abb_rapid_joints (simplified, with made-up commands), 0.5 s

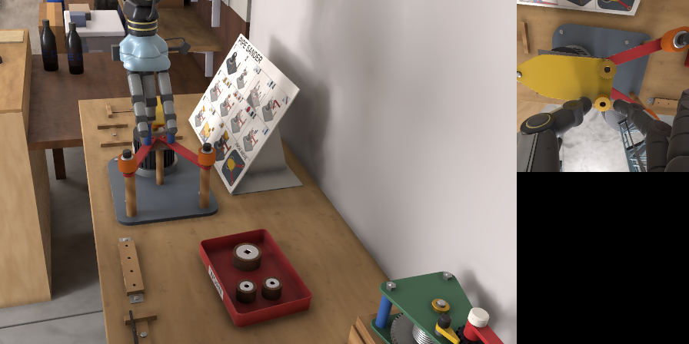R joints -27 25 -39 116 21 46 102, 620 -50 1047, 0 -1 -100, -59 -81 1, 33, tips 0 -30 175, 30 120 161, 0 26 178, -30 123 158. Torso joints 538. Camera -220 -833 1572, 75 43 -51, 53 -84 7
MoveAbsJ [-27.1,25.0,-38.8,116.3,21.2,45.7,101.7], v10, fine, tool0;
g_MoveTo 32.7;
Set_thumb [0.0,-29.5,175.4];
Set_index [30.3,119.8,161.3];
Set_middle [0.0,26.5,177.8];
Set_ring [-30.3,123.0,158.3];
Set_torso [538.1];

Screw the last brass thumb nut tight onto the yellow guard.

MoveAbsJ [-16.5,22.3,-25.7,116.4,13.3,44.0,54.6], v150, fine, tool0;
g_MoveTo 32.8;
Set_thumb [0.0,-29.9,175.3];
Set_index [30.3,124.8,156.5];
Set_middle [0.0,26.5,177.7];
Set_ring [-30.3,124.1,157.3];
